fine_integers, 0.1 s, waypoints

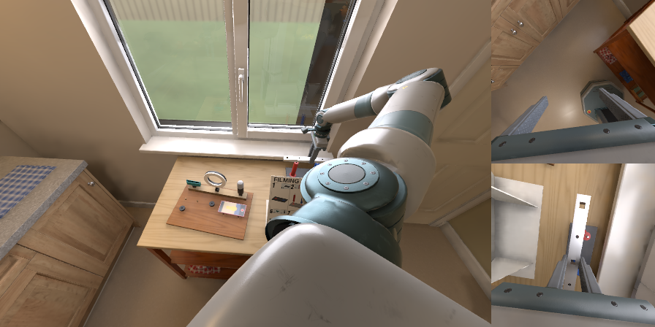R 255 -813 987, 0 0 -100, 57 -82 0, 28. L 463 331 1056, 0 0 -100, 0 -100 0, 128. Base. Head -51 47. Camera 103 -64 1673, 43 -53 -73, -78 -63 0
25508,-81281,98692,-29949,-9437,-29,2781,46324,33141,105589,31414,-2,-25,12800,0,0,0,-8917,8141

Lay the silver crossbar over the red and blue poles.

27121,-83593,97602,-30013,-9433,15,0,46387,33215,105559,31405,-2,-15,12800,33,38,3,-8768,8168
